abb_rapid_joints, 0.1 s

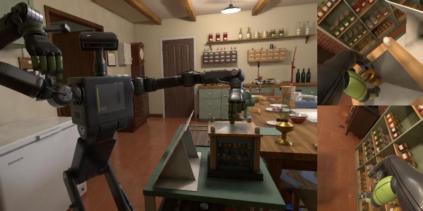R joints 11 118 24 110 112 -78 29, 375 -357 487, 0 0 -100, 100 0 0, 22, tips 15 21 124, 15 72 125, 6 43 74, -10 40 66, -21 39 60. L joints 100 57 -98 56 129 -79 -67, 549 394 266, -2 -2 -100, -43 90 -1, 42, tips 15 -18 124, 24 -75 126, 6 -75 125, -10 -40 66, -22 -39 59. Torso joints 436. Base. Camera 1015 -582 514, -70 70 -17, 71 70 -4
T_ROB_R: MoveAbsJ [10.9,117.6,24.3,109.6,112.1,-77.9,29.2], vmax, fine, tool0;
T_ROB_R: g_MoveTo 21.6;
T_ROB_R: Set_thumb [14.6,21.1,124.2];
T_ROB_R: Set_index [15.2,72.0,125.1];
T_ROB_R: Set_middle [6.0,43.5,74.4];
T_ROB_R: Set_ring [-10.0,40.1,65.9];
T_ROB_R: Set_little [-21.3,39.3,59.5];
T_ROB_L: MoveAbsJ [99.6,56.9,-97.8,56.3,129.0,-78.9,-67.4], vmax, fine, tool0;
T_ROB_L: g_MoveTo 42.1;
T_ROB_L: Set_thumb [15.4,-18.3,124.3];
T_ROB_L: Set_index [23.6,-75.5,125.5];
T_ROB_L: Set_middle [6.3,-75.4,125.5];
T_ROB_L: Set_ring [-9.8,-40.3,66.2];
T_ROB_L: Set_little [-21.6,-39.1,59.0];
Set_torso [436.0];
Set_base [0.0,0.0,0.0];

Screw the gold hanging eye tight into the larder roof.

T_ROB_R: MoveAbsJ [10.9,117.5,24.3,109.6,112.1,-78.0,29.2], vmax, fine, tool0;
T_ROB_R: g_MoveTo 21.5;
T_ROB_R: Set_thumb [14.8,21.0,124.2];
T_ROB_R: Set_index [15.0,72.2,125.1];
T_ROB_R: Set_middle [6.0,43.5,74.5];
T_ROB_R: Set_ring [-10.1,40.1,65.9];
T_ROB_R: Set_little [-21.0,39.3,59.7];
T_ROB_L: MoveAbsJ [102.9,55.9,-96.4,54.8,127.9,-82.9,-65.3], vmax, fine, tool0;
T_ROB_L: Set_thumb [15.7,-18.2,124.3];
T_ROB_L: Set_index [23.6,-75.4,125.6];
T_ROB_L: Set_middle [6.1,-76.0,125.1];
T_ROB_L: Set_ring [-9.9,-40.6,65.7];
T_ROB_L: Set_little [-21.4,-39.1,59.1];
